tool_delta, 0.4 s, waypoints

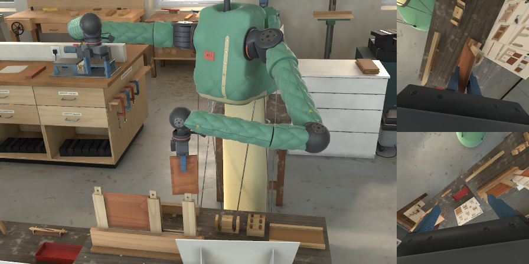R -450 556 1742, 0 100 0, 82 0 -57, 110. L -88 850 1427, 0 100 0, 3 0 -100, 17. Base. Camera 1231, -2 44 90, 100 4 0

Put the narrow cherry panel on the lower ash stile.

R500499500 L448520475500500524483 B500500500
